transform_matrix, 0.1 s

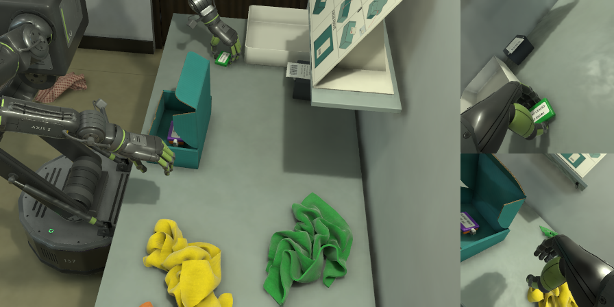R 404 -420 960, 16 6 -99, 95 26 17, 42, tips 15 18 124, 21 75 125, 4 75 125, -12 76 122, -28 77 109. L 533 235 815, 0 0 -100, -94 33 0, 41, tips 16 -17 124, 21 -73 125, 3 -73 125, -13 -72 122, -27 -69 109. Base. Camera 624 -1335 2028, -2 68 -74, 100 8 4
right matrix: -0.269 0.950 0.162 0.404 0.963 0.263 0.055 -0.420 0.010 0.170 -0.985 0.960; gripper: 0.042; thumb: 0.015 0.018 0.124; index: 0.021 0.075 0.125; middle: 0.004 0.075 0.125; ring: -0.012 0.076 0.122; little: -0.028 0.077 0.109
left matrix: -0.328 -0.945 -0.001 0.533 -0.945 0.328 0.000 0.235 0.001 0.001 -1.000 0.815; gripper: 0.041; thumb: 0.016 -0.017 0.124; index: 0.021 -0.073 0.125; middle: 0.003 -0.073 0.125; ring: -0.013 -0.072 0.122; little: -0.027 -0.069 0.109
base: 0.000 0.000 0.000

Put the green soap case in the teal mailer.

right matrix: -0.269 0.950 0.160 0.404 0.963 0.263 0.055 -0.420 0.010 0.169 -0.986 0.960; gripper: 0.041; little: -0.027 0.077 0.109
left matrix: -0.328 -0.945 -0.001 0.534 -0.945 0.328 -0.001 0.236 0.001 0.001 -1.000 0.842; gripper: 0.026; thumb: 0.016 -0.035 0.121; index: 0.021 -0.062 0.123; middle: 0.004 -0.067 0.124; ring: -0.013 -0.068 0.121
